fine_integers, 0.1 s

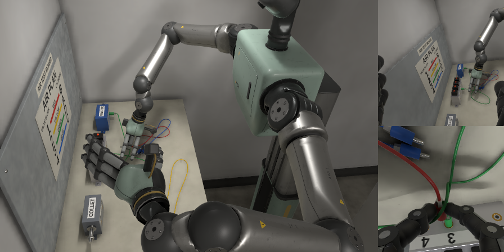R 541 -234 962, 35 4 -94, 5 100 6, 7, tips 0 -14 145, 23 81 144, 0 11 147, -23 88 140. L 510 358 1484, 28 -96 -10, -91 -23 -34, 126, tips 0 76 145, 23 -74 147, 0 -74 147, -23 -74 147. Base. Camera 472 839 1939, -15 -76 -63, -99 15 5
54127,-23426,96241,853,27835,710,722,0,-1392,14531,2303,8097,14390,0,1100,14678,-2303,8841,14046,51044,35762,148445,13431,-14352,15872,12610,0,7573,14486,2303,-7409,14653,0,-7409,14653,-2303,-7409,14653,0,0,0

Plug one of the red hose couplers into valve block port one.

55101,-18069,95865,535,27830,1034,0,0,181,13847,2303,7797,14490,0,-1216,13540,-2303,8887,14036,51070,35903,148405,13423,-14351,15890,12610,0,7576,14485,2303,-7410,14652,0,-7410,14652,-2303,-7410,14652,-7,7,4
